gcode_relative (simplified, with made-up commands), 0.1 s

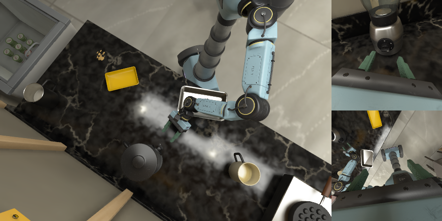R 349 68 703, 0 0 -100, 0 -100 0, 110. L 443 542 134, 69 52 -50, 41 -85 -32, 61. Camera 467 641 1199, -4 -21 -98, -98 21 -1

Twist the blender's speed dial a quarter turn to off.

T2 G91 G1 X5.8 Y6.6 Z-7.7 A1.4 B-1.8 C0.3 S61.3
